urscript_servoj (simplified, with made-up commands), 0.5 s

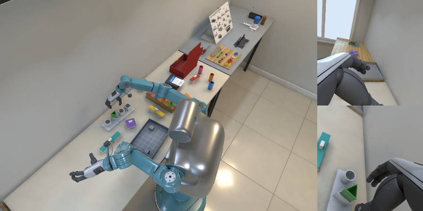R joints 86 24 -52 67 71 -79 -11, 652 -140 170, -2 -2 -100, 71 70 -3, 53, tips 15 13 124, 21 80 125, 4 81 125. L joints 88 -14 23 130 -52 -115 29, 478 381 425, 84 -14 -53, -17 -99 0, 96, tips 15 12 123, 21 -106 124, 4 -106 125. Torso joints 266. Base. Camera 27 600 1381, 22 -57 -79, -91 -40 3
right: servoj([1.5018, 0.4172, -0.9030, 1.1667, 1.2308, -1.3764, -0.1836])
right: rq_move(115)
right: set_thumb([0.015, 0.013, 0.124])
right: set_index([0.021, 0.080, 0.125])
right: set_middle([0.004, 0.081, 0.125])
left: servoj([1.5284, -0.2401, 0.4021, 2.2624, -0.9095, -2.0133, 0.5058])
left: rq_move(0)
left: set_thumb([0.015, 0.012, 0.123])
left: set_index([0.021, -0.106, 0.124])
left: set_middle([0.004, -0.106, 0.125])
set_torso([0.266])
set_base([0.000, 0.000, 0.0000])

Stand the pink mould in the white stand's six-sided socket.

right: servoj([1.5017, 0.4183, -0.9027, 1.1705, 1.2304, -1.3773, -0.1806])
right: rq_move(116)
right: set_index([0.021, 0.081, 0.125])
left: servoj([1.5293, -0.2403, 0.4008, 2.2636, -0.9107, -2.0147, 0.5048])
set_base([-0.004, -0.004, -0.2131])
